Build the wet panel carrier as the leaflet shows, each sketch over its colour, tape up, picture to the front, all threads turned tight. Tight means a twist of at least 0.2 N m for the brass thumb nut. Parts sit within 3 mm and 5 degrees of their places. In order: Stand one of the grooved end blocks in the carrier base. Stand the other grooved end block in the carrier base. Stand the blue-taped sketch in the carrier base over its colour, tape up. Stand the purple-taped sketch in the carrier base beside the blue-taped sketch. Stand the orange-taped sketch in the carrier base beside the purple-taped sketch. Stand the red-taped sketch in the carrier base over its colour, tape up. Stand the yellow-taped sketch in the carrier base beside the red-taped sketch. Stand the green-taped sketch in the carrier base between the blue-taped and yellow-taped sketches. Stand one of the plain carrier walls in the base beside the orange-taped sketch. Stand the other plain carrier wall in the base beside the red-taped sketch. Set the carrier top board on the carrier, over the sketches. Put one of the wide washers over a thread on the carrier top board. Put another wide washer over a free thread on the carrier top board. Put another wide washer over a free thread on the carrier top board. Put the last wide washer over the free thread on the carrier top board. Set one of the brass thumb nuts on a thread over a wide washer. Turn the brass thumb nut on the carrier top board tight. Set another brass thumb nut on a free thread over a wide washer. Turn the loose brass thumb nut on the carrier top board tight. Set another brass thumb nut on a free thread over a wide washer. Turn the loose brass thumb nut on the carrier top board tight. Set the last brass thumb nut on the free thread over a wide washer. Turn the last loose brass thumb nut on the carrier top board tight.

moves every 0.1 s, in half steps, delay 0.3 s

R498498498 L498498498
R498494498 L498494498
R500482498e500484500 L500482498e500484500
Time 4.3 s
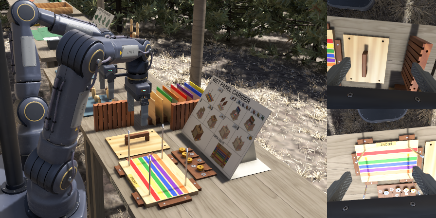C524 R481637548500600500458500591110e452562477 L444649631500600500458500591110e378564598

R500468498e500466500 L500466498e502466500
R500452498e500454500 L500452498e500454500
R498446498e500456498 L498446498e498456500
R498448498e500456498 L498448498e498456500
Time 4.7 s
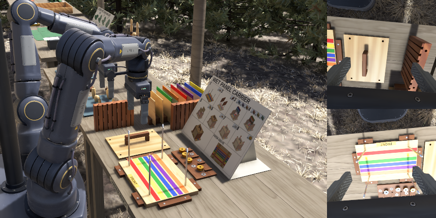C524 R481634548500600500458500591110e452561477 L444647631500600500458500591110e378563598

R498454496e500456500 L498454498e500456500
R500456498e500456500 L500456498e502456500
R498456498e500456500 L500456498e502456500
R498456498e500458500 L498456498e500458500
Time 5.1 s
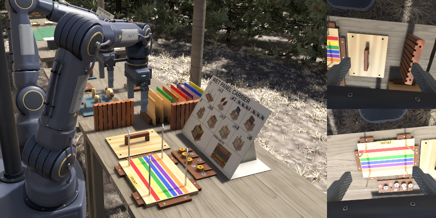C524 R481624548500600500458500591110e452552477 L444636631500600500458500591110e378553598

R498456498e500458500 L498456498e500458500
R500466498e502460502 L498464498e502460502
R500480498e502466502 L500478496e504466504
hold
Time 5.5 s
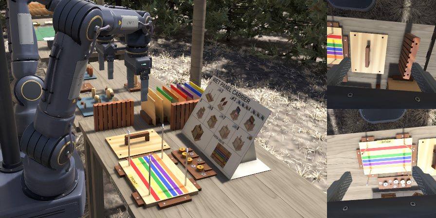C524 R481615548500600500458500591110e452542477 L444627631500600500458500591110e378544598

hold
hold
L498496498
hold
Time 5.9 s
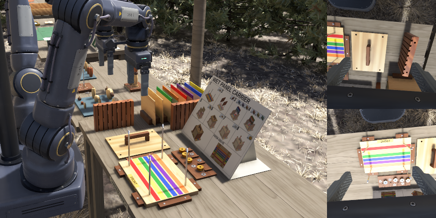C524 R481611548500600500458500591110e452536477 L444624631500600500458500591110e378538599

L498502504
L499510514500500500460
L500522530500502500460
L501536548500502500460
L503550566
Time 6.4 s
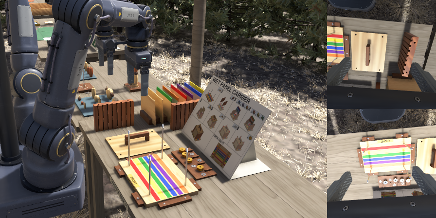C524 R481611548500600500458500591110e452536477 L444624632500600500458500591110e378538599

L504560582502502500460
L504566586502504500460
L502568586502504498474
L502574578
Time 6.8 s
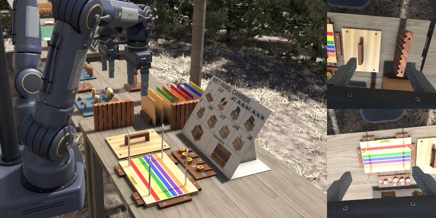C524 R481611548500600500458500591110e452536477 L445633643500600499459500591082e385540604

L501582570502502500500
L502586552
L502582532
R498498496 L501566514
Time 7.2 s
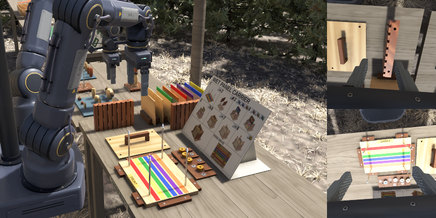C524 R481611548500600500458500591110e452536477 L446649661500600500461500592048e395547615

L500542502
L498522498
hold
hold
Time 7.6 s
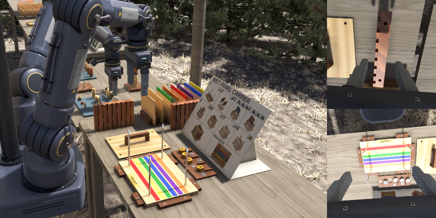C524 R481611548500600500458500591110e452536477 L446664667500600500462500592048e403555624

hold
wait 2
L500496496
L500494496
hold
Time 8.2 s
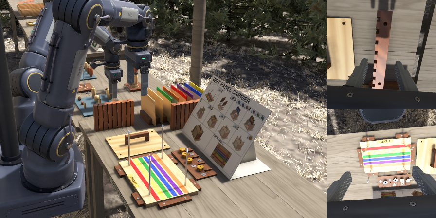C524 R481611548500600500458500591110e452536477 L446666667500600500462500592048e404557625

hold
L498500498
L500510498
L500522496
L500542496
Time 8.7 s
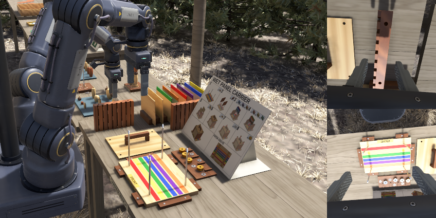C524 R481611548500600500458500591110e452536477 L446666667500600500462500592048e404556625

L500558498
L500564498
L498558498
L498542498500500498500
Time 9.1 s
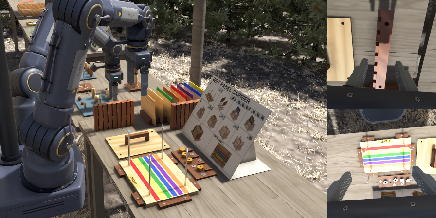C524 R481611548500600500458500591110e452536477 L446671667500600500462500592048e406558626

L498526498
L500510498
hold
hold
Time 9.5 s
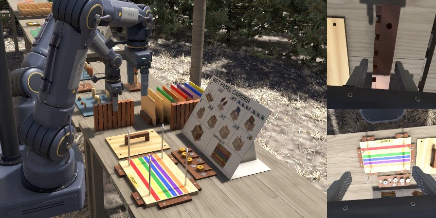C524 R481611548500600500458500591110e452536477 L446683667500600500462500592048e409565631

L500498498500500500460
L500498498500500500460
L498498496500500500460
hold
L498498498500500500460
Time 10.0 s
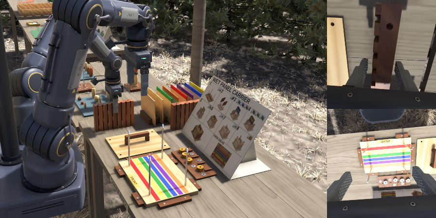C524 R481611548500600500458500591110e452536477 L446685667500600500462500592048e410566632

L500498498
hold
hold
hold
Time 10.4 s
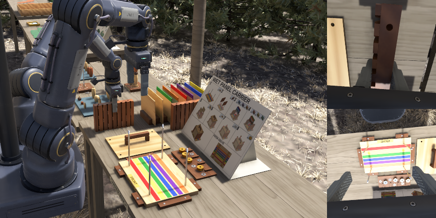C524 R481611548500600500458500591110e452536477 L446685667501600500462500592028e410566632

hold
R501500484 L500484498
R502502468 L500466498500502500500
R506504439 L503436492502506500500
R508506415 L507414479502512500500
R513510395 L517406459500526500500
R514512385 L528418438500542500500
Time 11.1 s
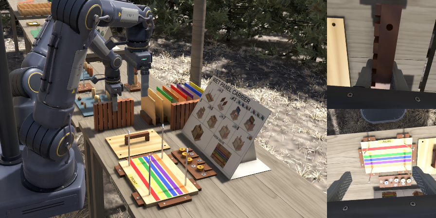C524 R482612546500600500458500591110e451536475 L446682667500600500462501592028e409565631

R514512381 L540436415500558498500
R513510377 L549450398500568500500
R514510381 L550460392500572500500
R516510383 L552462392500574500500
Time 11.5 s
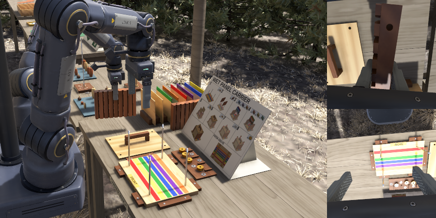C524 R484614526500600500458500591110e445536460 L450666660500600500479500598028e404555623

R514512381 L550462390500576500500
R513512379 L552462390500576500500
R513512379 L552462388500576500500
R514510385 L550464392498574500500
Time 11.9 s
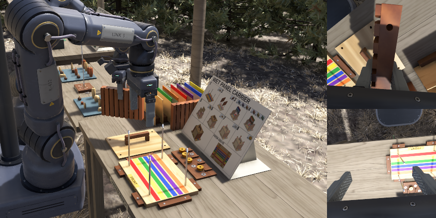C524 R488616501500600500458500591110e435539446 L460657638500600500531500595028e403549616

R512510391 L552464390498576498500
R509508407e475508486 L550464392500574498500
R507504431 L552460390500576500500
R505502460 L550462392500574500500
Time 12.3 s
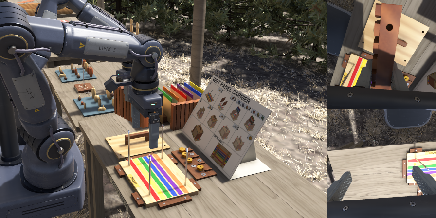C524 R491619477500600501458499591110e424541439 L472649615500600500576500565028e406547612

R503500480 L552462390498576500500
L550464390498576498500
L550462390500576498500
L550462390500576498500
